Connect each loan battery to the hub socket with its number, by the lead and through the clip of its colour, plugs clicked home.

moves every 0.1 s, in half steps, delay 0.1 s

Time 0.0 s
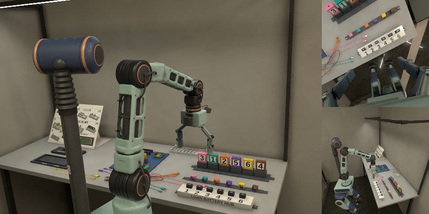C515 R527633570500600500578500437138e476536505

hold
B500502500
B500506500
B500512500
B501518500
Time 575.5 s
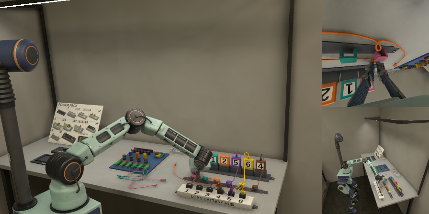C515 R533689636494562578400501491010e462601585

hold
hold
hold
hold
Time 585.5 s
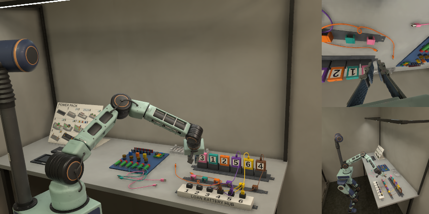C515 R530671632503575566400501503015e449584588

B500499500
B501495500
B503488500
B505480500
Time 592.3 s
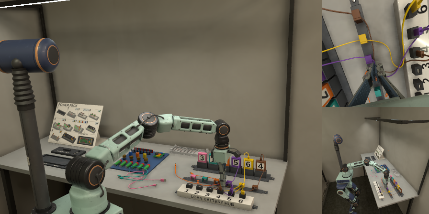C515 R563689601503600501467502406001e476604582

R494502489500468500500
R498500496
hold
R500496500
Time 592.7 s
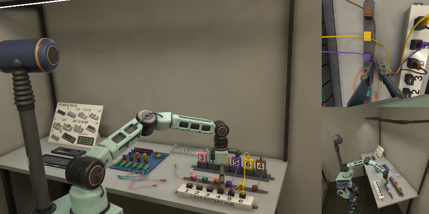C515 R562689599503600501486502401012e475602582

R500482503500508500500
R502468507500516503513
R507464517502526510500
R511472523505532518500
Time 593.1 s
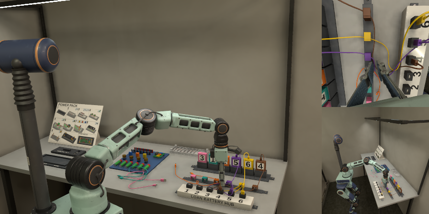C515 R562684600501600501477502403023e478602580

R512486526508532521500
R508496521508528521500
R502500513505516512500
hold
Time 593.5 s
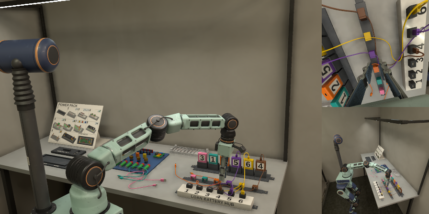C515 R564681605488599507456501410025e490608570

hold
hold
R501502498502500501500
hold
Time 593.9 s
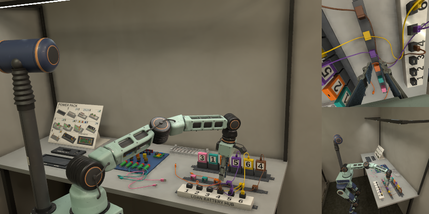C515 R564681605487599508456501410025e491608570

R500500500
hold
hold
hold
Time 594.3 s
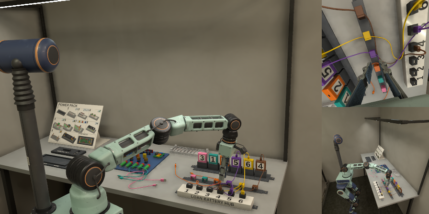C515 R564681605487599508456502410025e491608570

hold
hold
hold
hold
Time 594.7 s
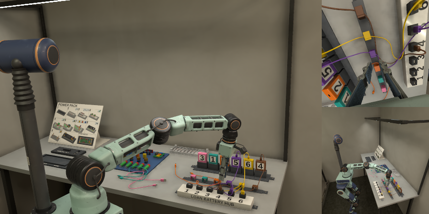C515 R564681605487599508456502410025e491608570

hold
hold
hold
R499500502498500499505
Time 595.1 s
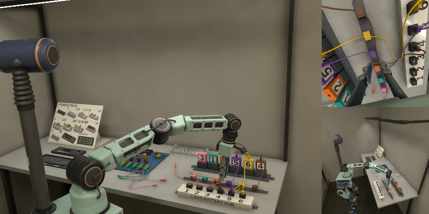C515 R564681605487599508456502410025e491608570

R493502508498502493500
R488504514496502489500
R488512511497500492500
R497522503
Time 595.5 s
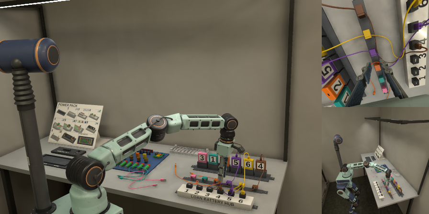C515 R562682607492599507455502411030e484606576

R503526497
R501524498
R500516500
R500510500
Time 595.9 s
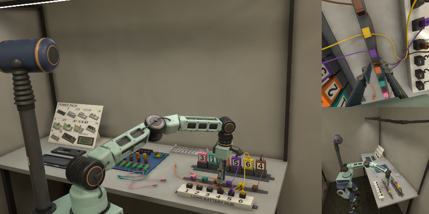C515 R562687607493600506455502411030e484608576

R497506497
R497504495
R495504493
R495504493
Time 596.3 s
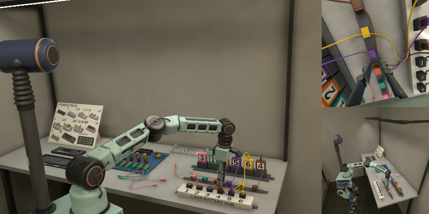C515 R562688607493600506455502411030e484607577

R498504496
R497504500
R490504505
R484504510
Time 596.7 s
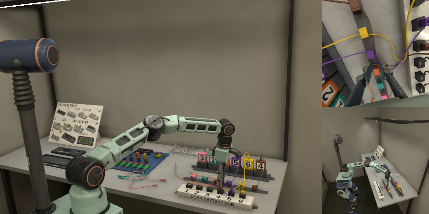C515 R561688606493600506455502411029e482607578

R479504511
R479504511
R485502508
hold
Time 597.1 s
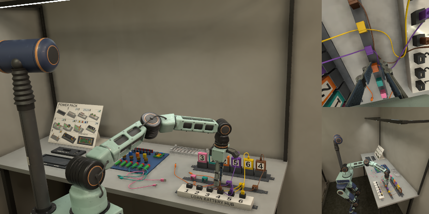C515 R557688608493600506455502411029e479605580

hold
R499504502
hold
hold
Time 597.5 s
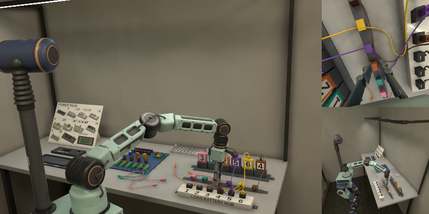C515 R557688608493600506455502411029e479605580

hold
hold
hold
hold
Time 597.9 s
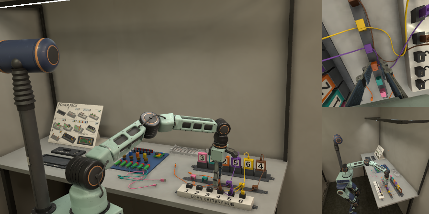C515 R557688608493600506455502411029e479605580

hold
hold
hold
hold
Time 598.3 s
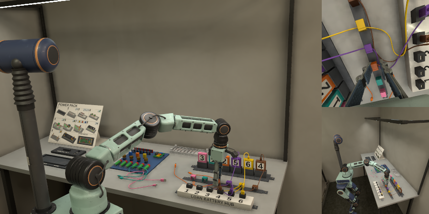C515 R557688608493600506455502411029e479605580

hold
hold
hold
hold
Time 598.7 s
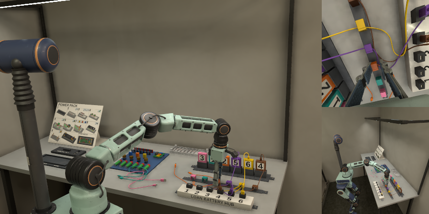C515 R557688608493600506455502411029e479605580

hold
hold
hold
hold
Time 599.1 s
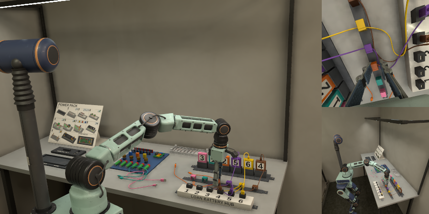C515 R557688608493600506455502411029e479605580

hold
hold
hold
hold
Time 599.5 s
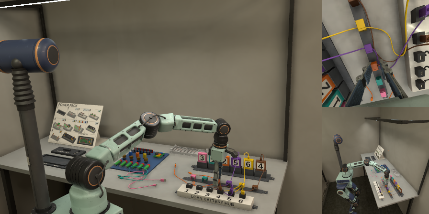C515 R557688608493600506455502411029e479605580

hold
hold
hold
hold
